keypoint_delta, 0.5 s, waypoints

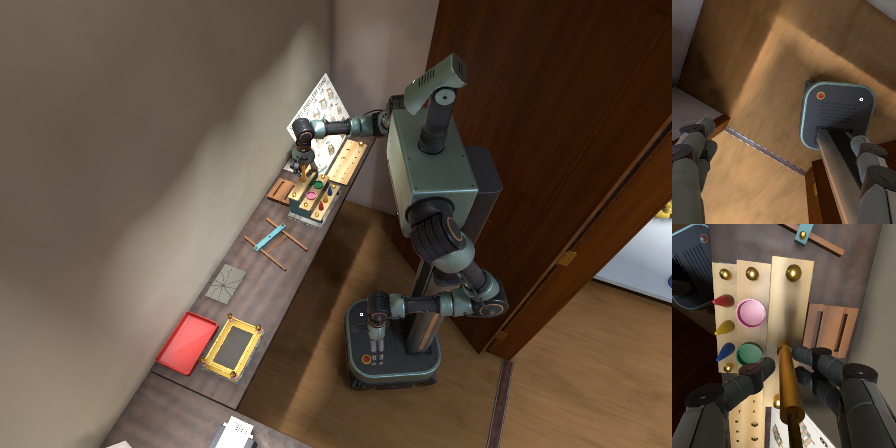R -117 1319 1212, -4 100 3, -96 -5 26, 16, tips 0 -17 145, 12 16 146, -12 16 147. L 144 1440 547, 1 100 -9, -10 9 99, 126, tips 0 75 145, 12 -74 147, -12 -74 147. Base. Camera 1513, 1 81 59, 100 -1 0

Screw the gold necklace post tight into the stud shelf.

R500500509490500528505500449t500500500i500501500m500500500 L500500500 B500500500
